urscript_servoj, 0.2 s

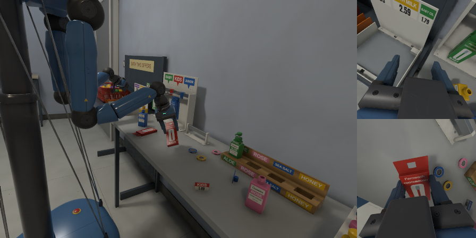R joints 11 -9 126 -1 -93 -59, 443 -293 104, 39 -10 -92, 67 -66 35, 55. L joints 15 -6 127 0 -66 0, 539 339 200, 79 21 -57, 26 -97 0, 74. Torso joints 718. Base. Camera -146 -933 421, 68 68 -28, 73 -68 10
servoj([0.1997, -0.1516, 2.1946, -0.0185, -1.6301, -1.0334]) # right
rq_move(106) # right
servoj([0.2610, -0.1001, 2.2104, -0.0034, -1.1509, 0.0019]) # left
rq_move(55) # left
set_torso([0.718])
set_base([0.000, 0.000, 0.0000])

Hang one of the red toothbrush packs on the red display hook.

servoj([0.0737, -0.1834, 2.2247, -0.0344, -1.5381, -0.8018]) # right
rq_move(114) # right
set_base([0.000, 0.000, -0.0002])
